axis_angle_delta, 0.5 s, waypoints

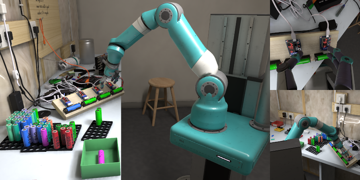R 125 -499 85, -18 -49 -85, -98 5 18, 60, tips 0 -37 122, 10 37 124, -10 37 124. Camera 817 297 427, -70 -63 -34, -66 75 0

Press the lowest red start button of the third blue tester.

position: 0.1 -0.9 -1.0; rotation: -0.96 -0.17 0.23 0.1; gripper: 6.0; thumb: 0.0 0.0 0.0; index: 0.0 0.0 0.0; middle: 0.0 0.1 0.0
